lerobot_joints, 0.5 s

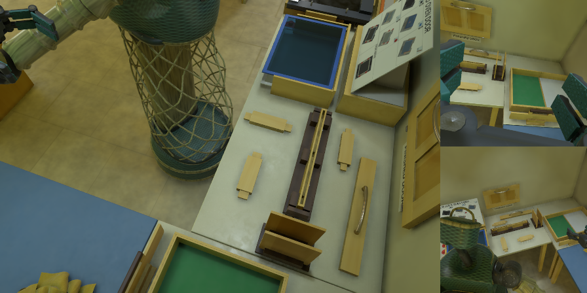R joints 140 127 96 128 113 74 -6, 364 -612 592, 90 32 -30, 31 -95 -7, 112. Torso joints 796. Camera 952 -695 1003, -37 38 -85, 71 70 0
{"j1.pos": 140.0, "j2.pos": 127.4, "j3.pos": 96.4, "j4.pos": 128.3, "j5.pos": 112.7, "j6.pos": 73.9, "j7.pos": -6.4, "grip.pos": 100, "t1.pos": 796.2}

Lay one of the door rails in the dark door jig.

{"j1.pos": 136.7, "j2.pos": 121.2, "j3.pos": 92.3, "j4.pos": 129.0, "j5.pos": 108.5, "j6.pos": 70.5, "j7.pos": -10.7, "grip.pos": 100, "t1.pos": 796.1}
